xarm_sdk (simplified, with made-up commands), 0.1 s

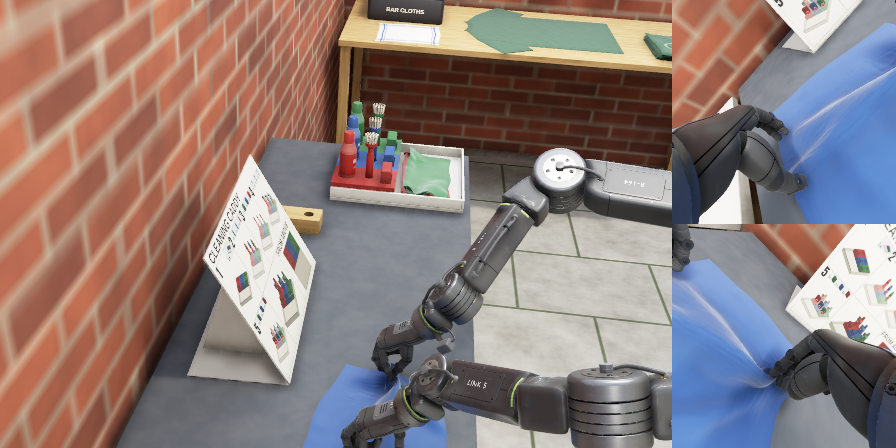R 634 -110 35, 0 0 -100, 100 -8 0, 0, tips 10 36 102, 21 39 104, 4 48 104, -9 36 47, -18 35 43. L 649 79 30, 0 0 -100, -100 7 0, 56, tips 13 -5 104, 20 -73 105, 5 -74 105, -8 -34 55, -18 -33 50. Base. Camera 635 1024 996, 9 -86 -50, -99 -13 4
right.set_servo_cartesian([633.7, -110.1, 35.0, 179.9, -0.3, 85.6])
right.set_gripper_position(0)
right.move_thumb(9.6, 36.5, 102.0)
right.move_index(20.6, 39.1, 104.5)
right.move_middle(3.7, 48.1, 103.9)
right.move_ring(-8.9, 36.1, 47.0)
right.move_little(-18.2, 34.8, 42.7)
left.set_servo_cartesian([649.3, 79.2, 30.4, -179.9, 0.2, -94.2])
left.set_gripper_position(591)
left.move_thumb(12.7, -4.9, 104.0)
left.move_index(19.7, -73.4, 105.2)
left.move_middle(5.0, -73.6, 105.1)
left.move_ring(-8.2, -33.8, 55.2)
left.move_little(-18.1, -32.7, 50.4)
base.move(0.0, 0.0, 0.0)

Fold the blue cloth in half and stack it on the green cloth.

right.set_servo_cartesian([633.6, -110.0, 34.8, 179.9, -0.3, 85.6])
right.move_thumb(16.2, 57.4, 90.9)
right.move_index(15.1, 26.7, 98.3)
right.move_middle(4.0, 37.4, 98.6)
right.move_ring(-9.1, 36.3, 46.7)
right.move_little(-17.9, 34.8, 42.7)
left.set_servo_cartesian([647.3, 73.5, 24.6, -179.8, -0.3, -96.0])
left.set_gripper_position(594)
left.move_thumb(12.8, -5.0, 104.0)
left.move_index(19.6, -73.5, 105.2)
left.move_middle(5.1, -74.2, 105.1)
left.move_ring(-8.3, -34.1, 54.7)
left.move_little(-17.9, -32.7, 50.5)
base.move(0.0, 0.2, 0.0)
